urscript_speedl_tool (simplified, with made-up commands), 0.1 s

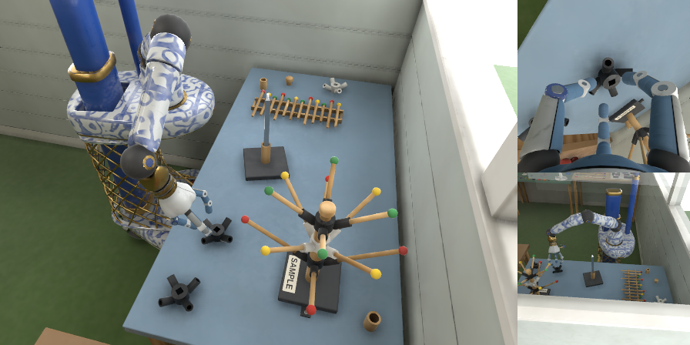R -143 755 562, 43 90 4, 90 -43 7, 50, tips 0 -21 147, 34 19 146, -34 19 147. Base. Camera 819, 1 71 70, 100 -1 0

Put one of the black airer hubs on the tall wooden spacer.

speedl(in_tool([-0.006, 0.010, 0.095, -0.05, 0.00, 0.00]), a=5)
rq_move(165)
set_thumb([0.000, 0.000, 0.000])
set_index([0.000, 0.000, 0.000])
set_middle([0.000, 0.000, 0.000])
set_base([0.000, 0.000, 0.00])
